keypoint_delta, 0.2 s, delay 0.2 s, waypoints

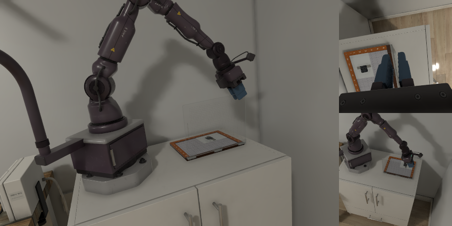R 238 146 785, 42 91 7, 33 -7 -94, 13. Camera 358, -3 22 97, 99 14 0

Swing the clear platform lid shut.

R477506565510499474510491475
